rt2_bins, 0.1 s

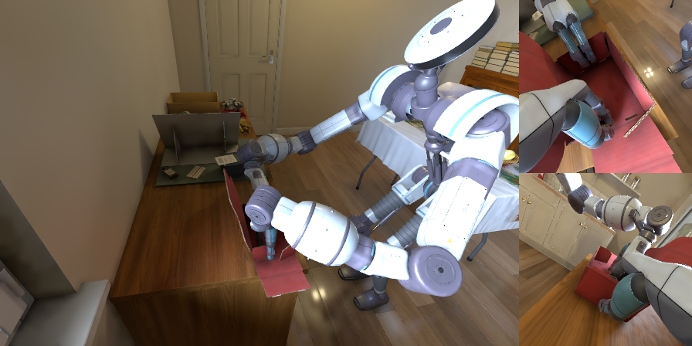R 717 11 34, 0 34 -94, 2 94 34, 17, tips 22 48 152, 29 84 154, 6 85 154. L 747 217 24, -8 38 -92, -5 92 39, 0, tips 25 -45 152, 32 -65 154, 6 -65 151. Base. Camera 926 737 726, -21 -80 -56, -97 23 4

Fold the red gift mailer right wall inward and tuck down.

0 128 128 128 128 128 128 251 128 128 128 128 128 128 128 128 128 128 128 128 128 128 128 255 127 140 131 130 122 130 128 128 128 128 128 128
